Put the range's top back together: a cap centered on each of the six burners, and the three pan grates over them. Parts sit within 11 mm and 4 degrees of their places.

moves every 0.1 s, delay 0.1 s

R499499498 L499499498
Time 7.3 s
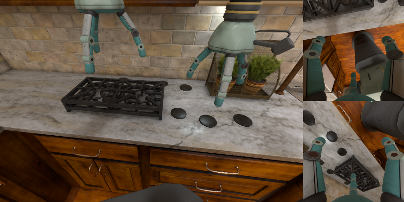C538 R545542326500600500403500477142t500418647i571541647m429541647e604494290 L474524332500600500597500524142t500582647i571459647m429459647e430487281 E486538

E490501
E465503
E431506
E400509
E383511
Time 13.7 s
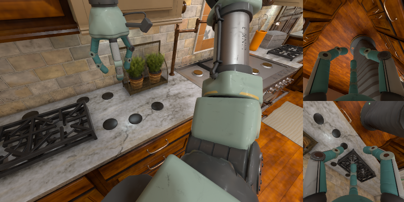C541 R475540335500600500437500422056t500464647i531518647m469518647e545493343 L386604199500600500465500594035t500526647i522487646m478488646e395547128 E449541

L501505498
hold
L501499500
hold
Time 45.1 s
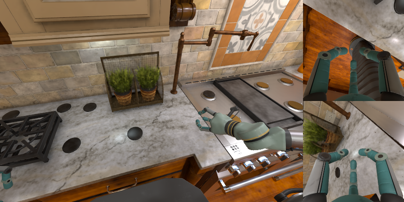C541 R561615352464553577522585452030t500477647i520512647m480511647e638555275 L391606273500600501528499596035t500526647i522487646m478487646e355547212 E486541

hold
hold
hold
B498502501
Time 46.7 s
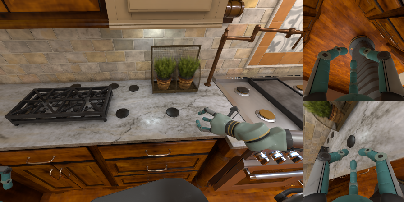C541 R562615352464553577522585452030t500477647i520512647m480511647e636554274 L391606273500600501528499596035t500526647i522487646m478487646e354547207 E486541

B459544534
B464539530
B470533525
B477526520
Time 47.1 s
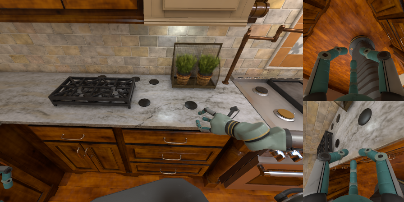C541 R562615352464553577522585452030t500477647i520512647m480511647e638554275 L391606274500600501527499596035t500526647i522487646m478487646e355547211 E486541

B485518513
B493509507
hold
hold
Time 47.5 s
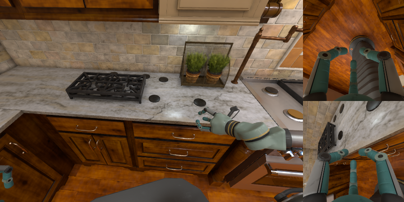C541 R562615353464553577522585452030t500477647i520512647m480511647e640554277 L391606274500600501528499596035t500526647i522487646m478487646e356547214 E486541

hold
hold
hold
hold
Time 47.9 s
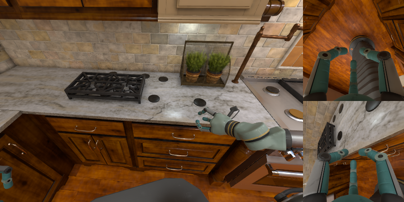C541 R561615352464553577522585452030t500477647i520512647m480511647e638554274 L390606273500600500528500596035t500526647i522487646m478487646e355547211 E486541

hold
hold
hold
hold
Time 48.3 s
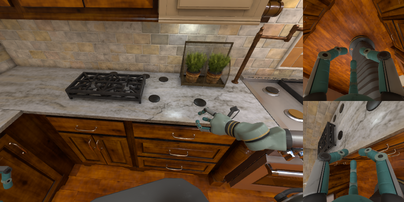C541 R562615352464553577522585452030t500477647i520512647m480511647e638554275 L391606273500600501528499596035t500526647i522487646m478487646e355547212 E486541

hold
hold
R492500508500502500500t500499500i501501500m498501500e498540496
R484502519500504500500t500490500i508505500m491505500
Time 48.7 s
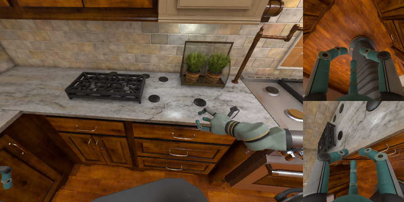C541 R561615352464553577522585452030t500477647i520512647m480511647e638556275 L391606273500600501528499596035t500526647i522487646m478487646e355547212 E486541

R473505530499506500500t500487500i511506500m489507500
R463507539499507500500
R453508548499508500500t500495500
R446508554499508499500
